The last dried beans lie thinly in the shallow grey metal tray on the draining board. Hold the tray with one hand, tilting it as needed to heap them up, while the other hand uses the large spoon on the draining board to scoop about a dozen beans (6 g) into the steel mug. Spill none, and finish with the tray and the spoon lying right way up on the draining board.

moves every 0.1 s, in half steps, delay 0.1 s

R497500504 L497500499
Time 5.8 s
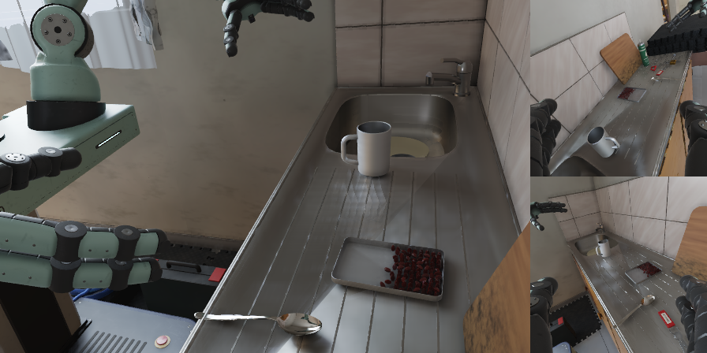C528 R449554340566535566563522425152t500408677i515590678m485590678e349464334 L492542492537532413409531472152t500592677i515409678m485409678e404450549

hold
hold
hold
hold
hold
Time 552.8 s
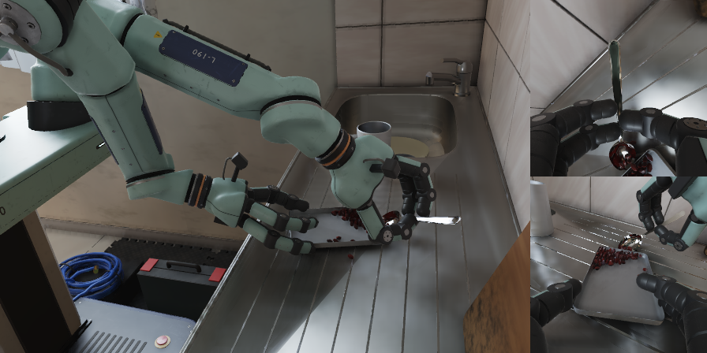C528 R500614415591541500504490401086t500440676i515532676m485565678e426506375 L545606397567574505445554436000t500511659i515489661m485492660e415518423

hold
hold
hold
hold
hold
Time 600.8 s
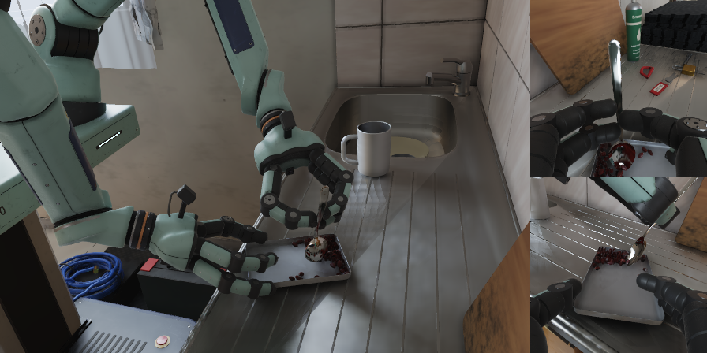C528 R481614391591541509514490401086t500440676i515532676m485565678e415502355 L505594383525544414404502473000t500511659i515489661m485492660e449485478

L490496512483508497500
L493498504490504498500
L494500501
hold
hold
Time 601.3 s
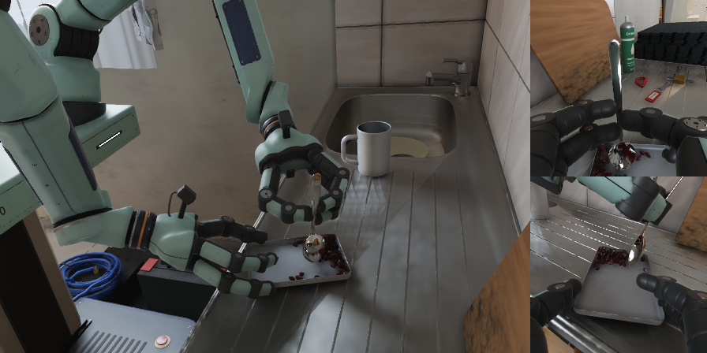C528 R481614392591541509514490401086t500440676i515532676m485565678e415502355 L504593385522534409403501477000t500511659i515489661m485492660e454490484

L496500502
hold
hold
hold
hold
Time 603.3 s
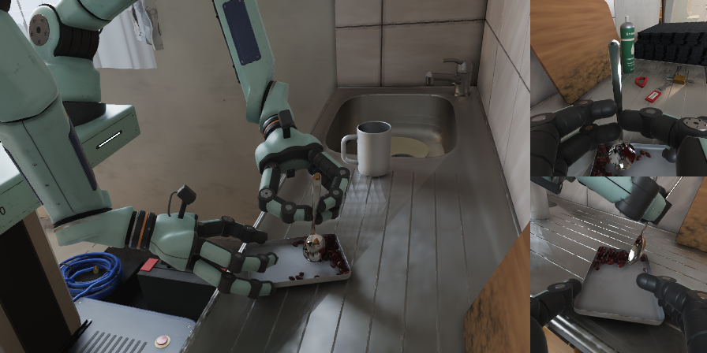C528 R481614392591541509514490401085t500440677i515531676m485565678e415502355 L504593385522534409403501477000t500511659i515489661m485492660e454490484

hold
hold
hold
hold
hold
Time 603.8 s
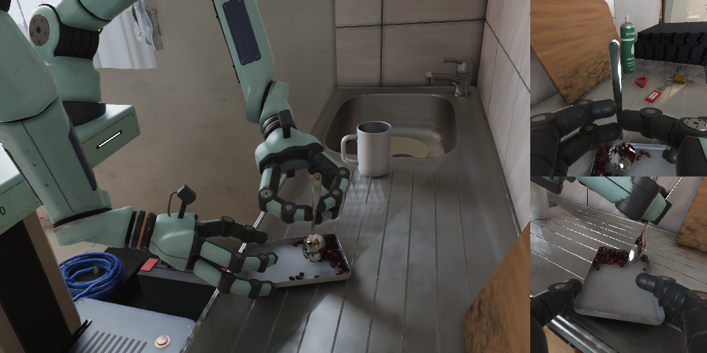C528 R481614392591541509514490401085t500441677i515531676m485566678e415502354 L504593385522534409403501477000t500511659i515489661m485492660e454490484

hold
hold
hold
hold
hold
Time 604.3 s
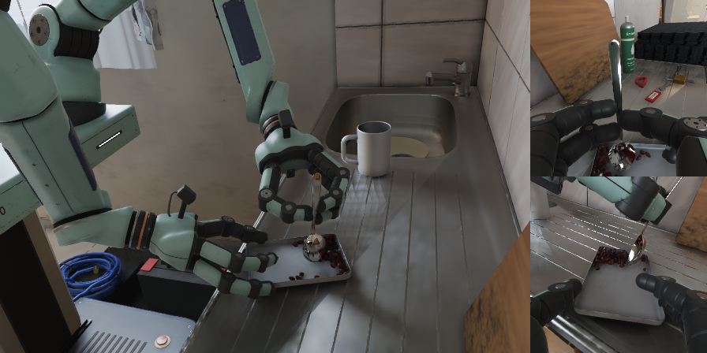C528 R481614392591541509514490401085t500441677i515531676m485566678e415502354 L504593385522534409403501477000t500511659i515489661m485492660e454490484

hold
hold
hold
hold
hold
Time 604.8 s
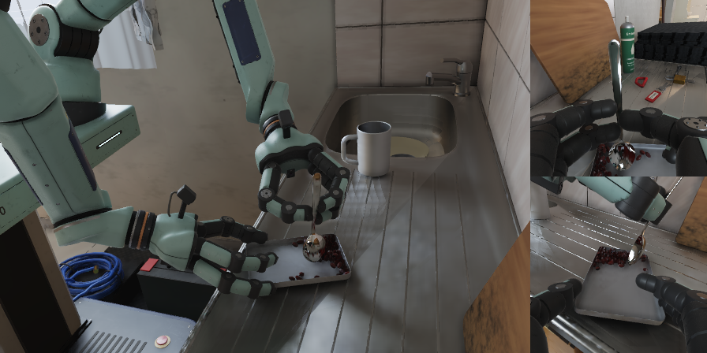C528 R481614392591541509514490401085t500441677i515531676m485566677e415502354 L504593385522534409403501477000t500511659i515489661m485492660e454490484

hold
hold
hold
Rt500524499i500501500m500466497
hold
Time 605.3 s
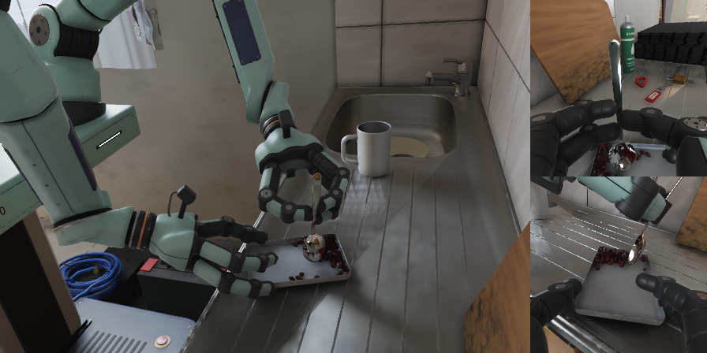C528 R481614392591541509514490401085t500441677i515531676m485566677e415502354 L504593385522534409403501477000t500511659i515489661m485492660e454490484

hold
hold
Rm500464497
hold
hold
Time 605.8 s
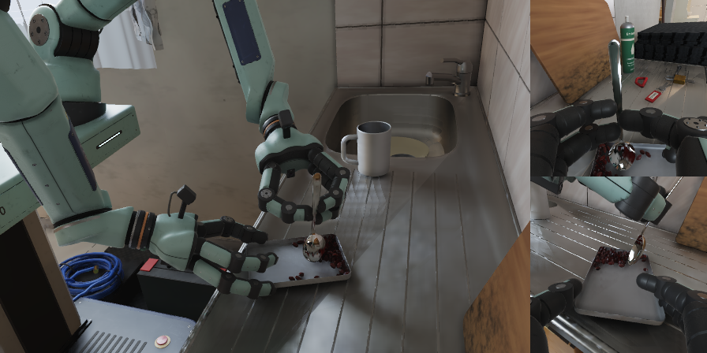C528 R481614392591541509514490401085t500441677i515532676m485566677e415502354 L504593385522534409403501477000t500511659i515489661m485492660e454490484

hold
hold
hold
hold
hold
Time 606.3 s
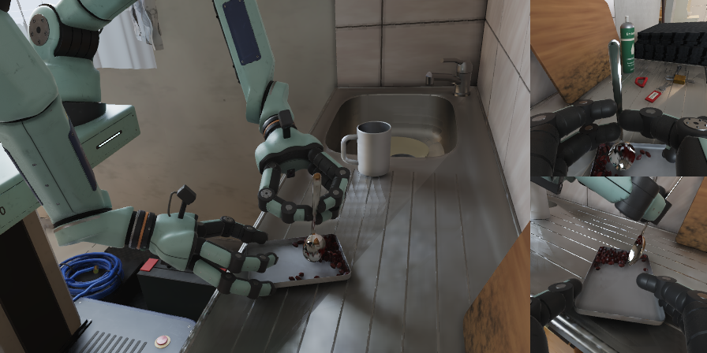C528 R481614392591541509514490401085t500441677i515532676m485566677e415502354 L504593385522534409403501477000t500511659i515489661m485492660e454490484

hold
hold
hold
hold
hold
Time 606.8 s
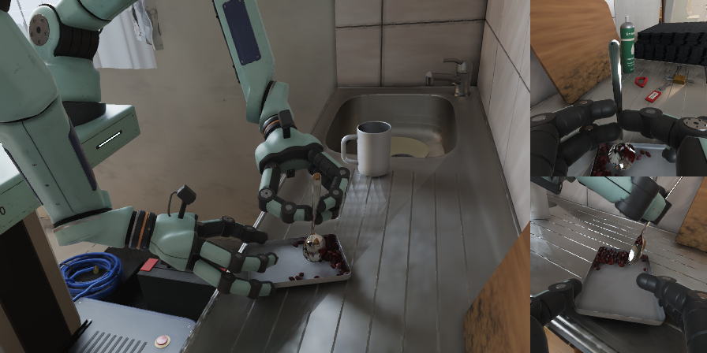C528 R481614392591541509514490401085t500441677i515532676m485566677e415502354 L504593385522534409403501477000t500511659i515489661m485492660e454490484

hold
hold
hold
hold
hold
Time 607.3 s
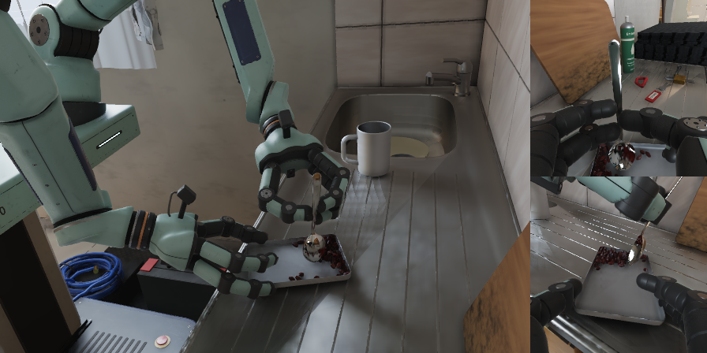C528 R481614392591541509514490401085t500441677i515532676m485566677e415502354 L504593385522534409403501477000t500511659i515489661m485492660e454490484

hold
hold
hold
L495496498503502501500
L495490498510506502500
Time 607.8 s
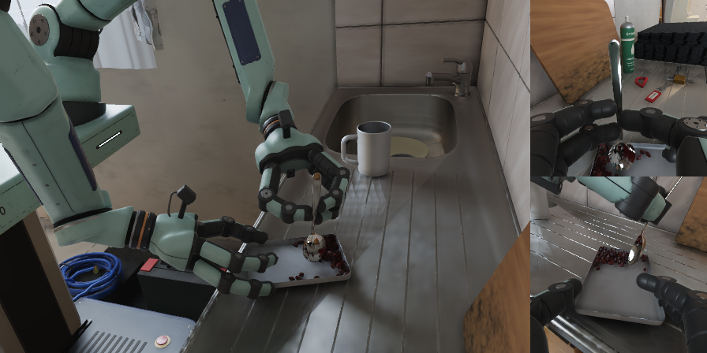C528 R481614392591541509514490401085t500441677i515532676m485566677e415502354 L504593385521535409403500478000t500511659i515489661m485492660e454490484

L496480495519510502500
L497470495526512503500
L500470500530514503500
L502474508533514504500e476492447
L503490530535514503500e477502440
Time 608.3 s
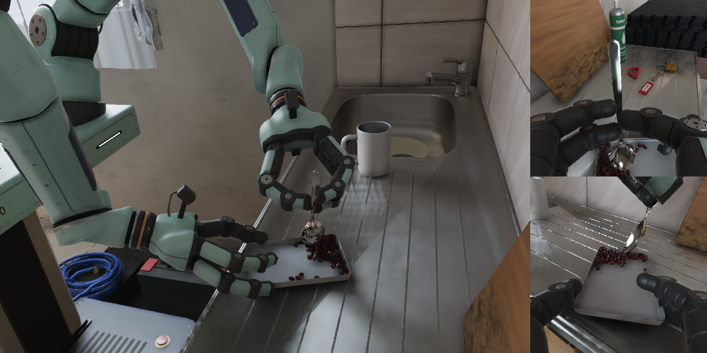C528 R481614392591541509514490401085t500441677i515532676m485566677e415502354 L504588384511553416401501488000t500511659i515489661m485492660e448481483

L500504547534514501500e485512443
R499502503 L501518566534514501500
R504500503 L501524575536512500500
R514502502500504500500 L500530578536512500500
R527502500500508500500 L499528576536514500500
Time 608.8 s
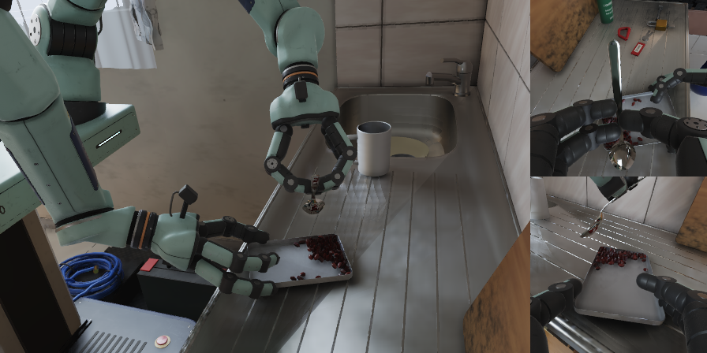C528 R483614391591541508513491401085t500441677i515532676m485566677e416502355 L505592402501579438400502502000t500511659i515489661m485492660e439474474

R540502500498510501500e512510516 L500530578536514500500
R547500500497512499500 L500530578536512500500
R550500498500512500500 L498532579536512500500
R550500498500512500500 L497530577537514502500
R553500499500514500500 L497532577537514502500e523570447
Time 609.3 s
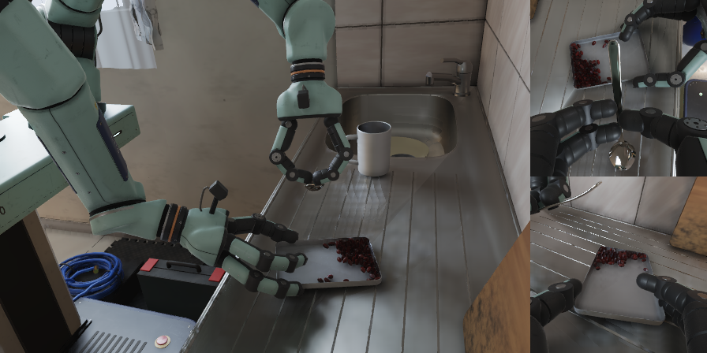C528 R496614390591541498503490401085t500441677i515532676m485566677e419502361 L506600423495594466401500514000t500511659i515489661m485492660e436476466

R550500498500514500500 L499532576534512501500e524572448
R546500498498512501500 L498530568531512500500
R540502500497510499500e507546477 L498526561530512501500
R533506504500508500500e491582427 L496522551525510501500
R520510504500506500500e477608398 L494518534518506500500
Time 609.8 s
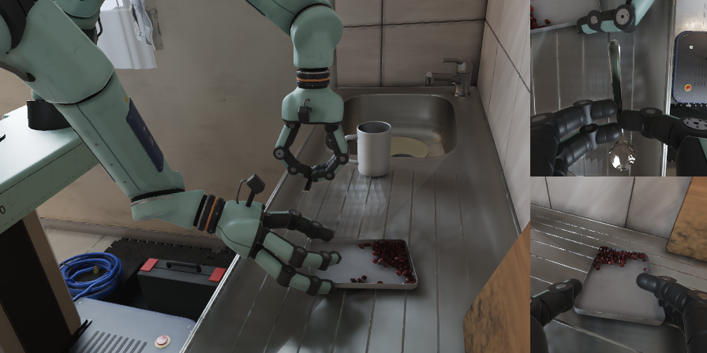C528 R509615390590542489492490401085t500441677i515532676m485566677e420508359 L507607441492599493403494524000t500511659i515489661m485492660e435482458

R513504500499504498500e467624396 L494514521513504498500
R514494493498504496500e465610415 L495512518511502499500
R515494490e482578458 L497512517509502500500
R514500497501502497500e496546487 L497512517509504500500
R514502502500504496500e511538508 L498516519511504499500
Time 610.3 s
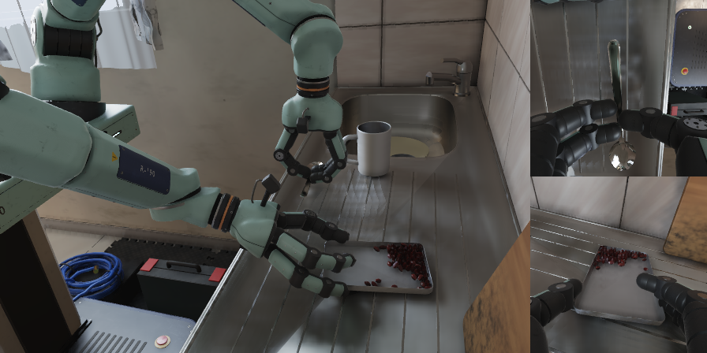C528 R513615389590541485489490401085t500441677i515532676m485566677e414525343 L507610445492600502404492526000t500511659i515489661m485492660e435484455

R516504501498506496500e517538516 L496522515513504496500
R513504500498504496500e515530517 L496526511515504495500
R507504501498502496500e517518521 L494530510513504496500
Rt500512500m500481500 L495524509512502497500
R499500503t500499500m500499500 L498514505507502496500
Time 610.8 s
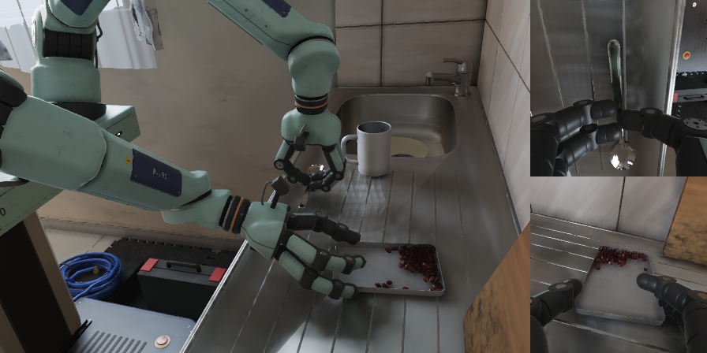C528 R517615388591538482485490402085t500441677i515532676m485566677e416527345 L506616449495599514404491528000t500511659i515489661m485492660e433490449

Ri500501500m500501500 L495514504t500498499m500502499
Rt500499500 Lt500499500i500501500m500501500
Ri500502500 Lt500501500i500499500m500499500
Rt500499500i500502500m500501500
Rt500495500i500506500m500504500 Lt500502500i500498500m500498500
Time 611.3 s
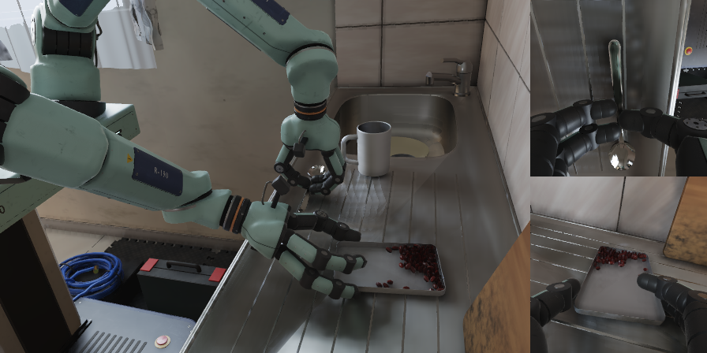C528 R517616388591538482485490402089t500438677i515533676m485568677e416527346 L506618449496599516405491529000t500512659i515489661m485491660e433492446

Rt500491500i500514502m500508501 Lt500502500i500498500m500498500
Rt500489500i500521502m500509501 Lt500506500i500495500m500494500
Rt500488500i500525502m500509501 Lt500508500i500492500m500491500
Rt500486499i500524501m500507501 Lt500509500i500491499m500490500
Rt500488498i500519500m500503500 Li500494499
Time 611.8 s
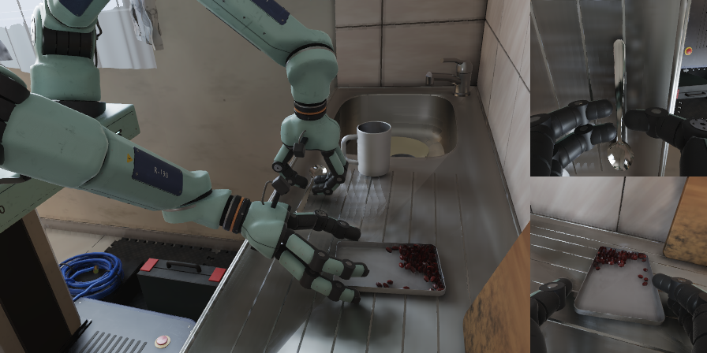C528 R517615388591538482485490402120t500426677i515557678m485579678e416527346 L506618449496599516405491529013t500519659i515483661m485484660e433492446

Rt500490498
Rt500494498m500498500
Rm500498500
Rt500499499m500497500
Rt500501500i500501500m500497500
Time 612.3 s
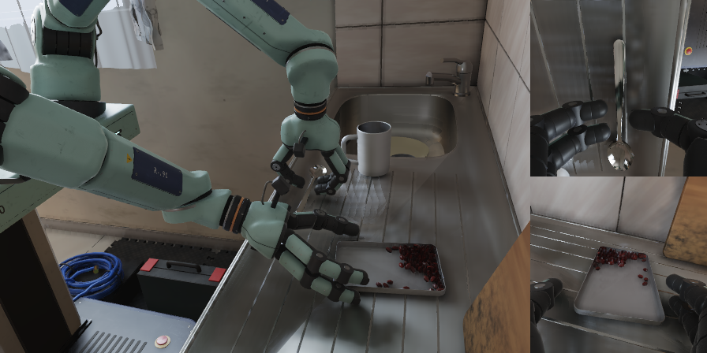C528 R517615388591538482485490402138t500415675i515572678m485579678e416527345 L506618449496599516405491529022t500523659i515478660m485479660e433492447

Rt500502501m500497500
Rt500503501m500497500
Rt500504502m500497500
Rt500505501m500497500
Rt500506501m500497500
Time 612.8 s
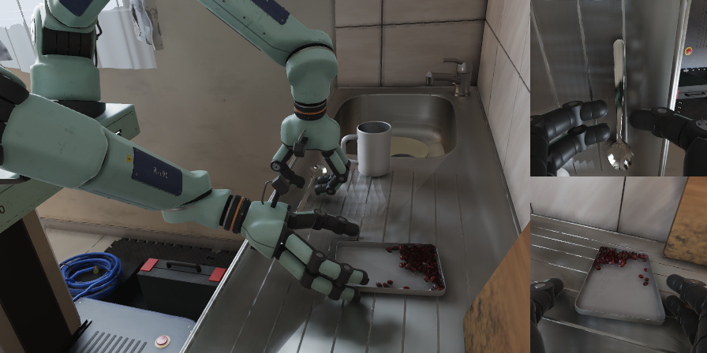C528 R517615389591538483485490402133t500418676i515572678m485575678e416527345 L506618449496599516405491529022t500523659i515478660m485479660e433492447

Rt500506501
Rt500505501
hold
hold
hold
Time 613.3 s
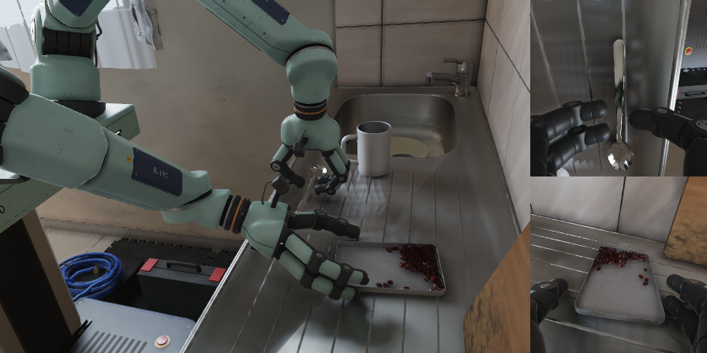C528 R517615388591538483485490402127t500423677i515572678m485573678e416527345 L506618449496599516405491529022t500523659i515478660m485479660e433492447

R495498503 L498496501
R492492502 L498488501
R487482502500498500500 L498476501
R480472501500494500500 L498464505
R465462497499490498500e486466489 L503450510497500499500
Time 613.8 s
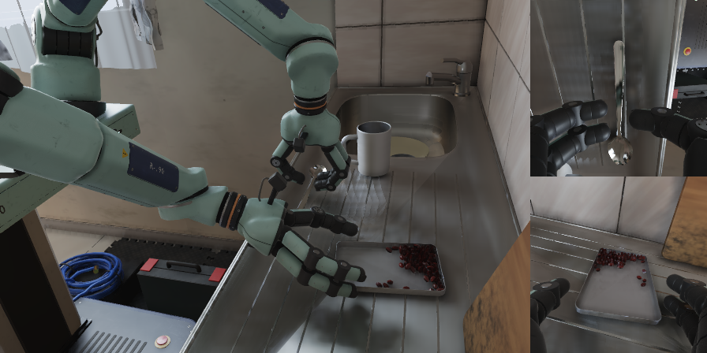C528 R515612388591539484487490401126t500424677i515572678m485573678e414523344 L507613449496599516405491529022t500523659i515478660m485479660e432489447

R454458491499488498500t500501500e485442496 L508438516493500499500
R439456485498484501500t500502500e478422500 L517424525488500499500
R429454477498480501500e466410499 L525418532484500499500
R419454471500478500500e460412500 L530416539479500499500
R418456469500478500500e455418500 L534416543477502498500
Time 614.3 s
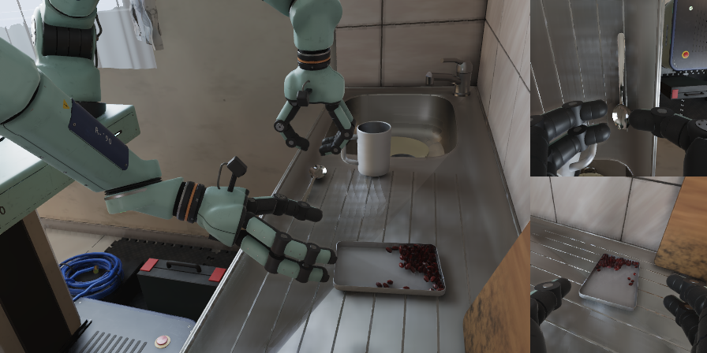C528 R499600383593538498502490401124t500426677i515572678m485573678e405498343 L512594455497600504405496530022t500523659i515478660m485479660e432475461

R426460472500480500500e455434495 L542426546479502499500
R438468477498484501500e456460483 L552442548484500499500
R456480483498488501500 L564464549488500499500
R472490489500492500500 L572484552
R488496497 L577498554
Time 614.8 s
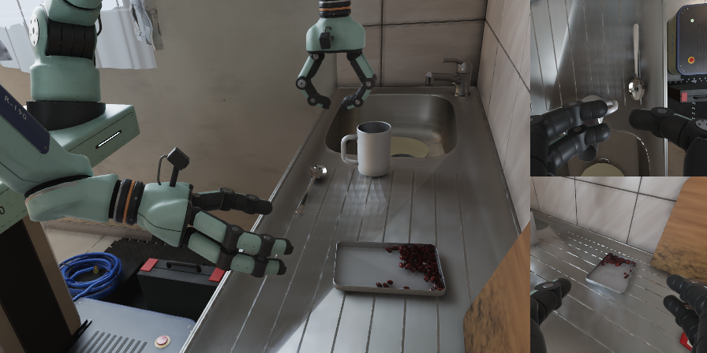C528 R485592378592538510515490402124t500426677i515572678m485573678e392485339 L528580468497600491405500531022t500523659i515478660m485479660e441474478

L577504554
L564512549498498501500
R496502502 L548518548499498503500
L527518538501498502500
L512514525501498502500
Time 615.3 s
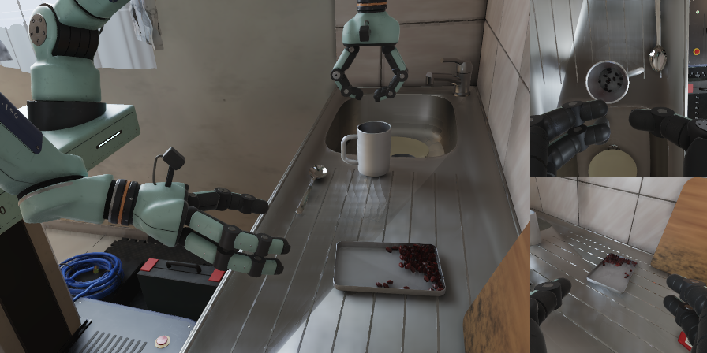C528 R485592378592538511516490402124t500426677i515572678m485573678e392485339 L544582479495599491405498530022t500523659i515478660m485479660e453487486

L496510515
hold
hold
L474518510
hold
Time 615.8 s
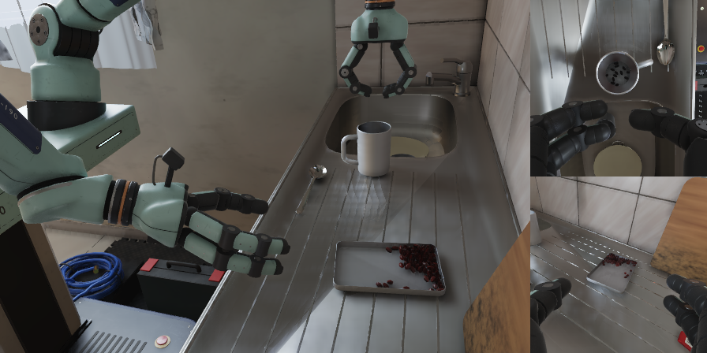C528 R485592378592538511516490402124t500426677i515572678m485573678e392485339 L548581480497599490405500531022t500523659i515478660m485479660e456492488

hold
hold
hold
R498502501
hold
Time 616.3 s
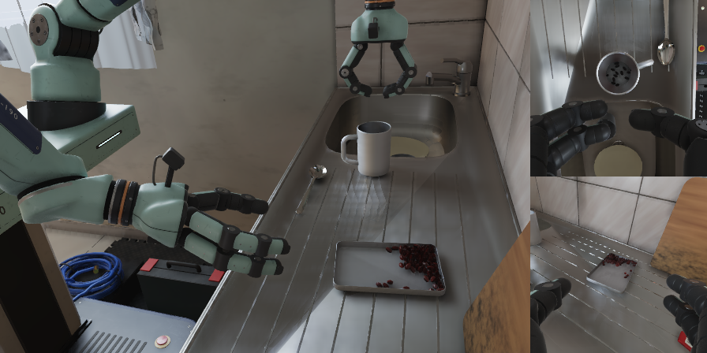C528 R485592378592538511516490402124t500426677i515572678m485573678e392485339 L548582480497599490405500531022t500523659i515478660m485479660e456491488

hold
hold
hold
hold
hold
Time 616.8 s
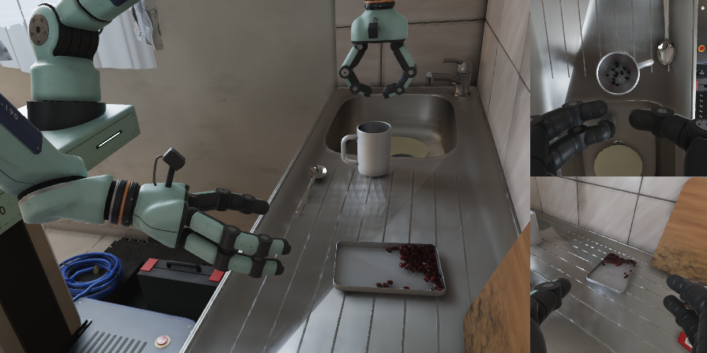C528 R485592378592538511516490402124t500426677i515572678m485573678e392485339 L548582480497599490405500531022t500523659i515478660m485479660e456491488

hold
hold
hold
hold
hold
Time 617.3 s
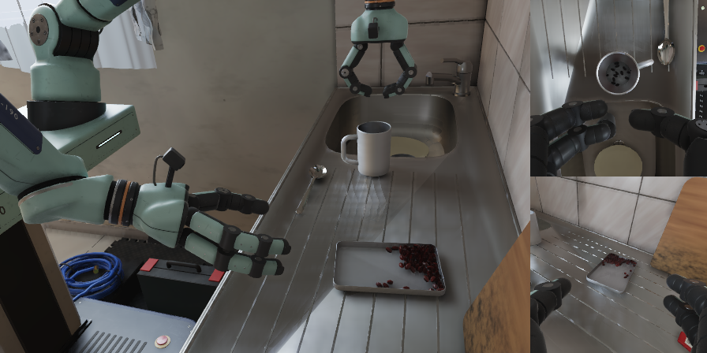C528 R485592378592538511516490402124t500426677i515572678m485573678e392485339 L548582480497599490405500531022t500523659i515478660m485479660e456491488

hold
hold
hold
hold
hold
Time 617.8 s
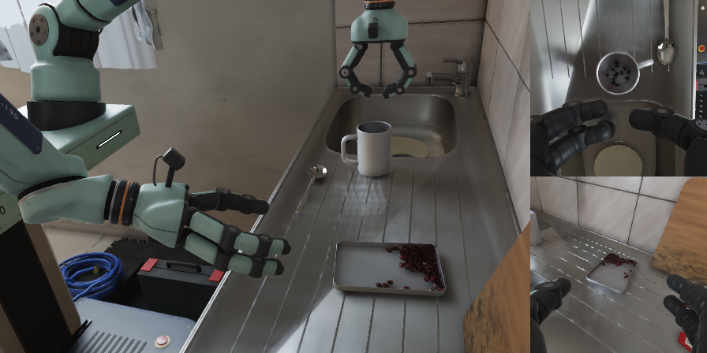C528 R485592378592538511516490402124t500426677i515572678m485573678e392485339 L548582480497599490405500531022t500523659i515478660m485479660e456491488

done
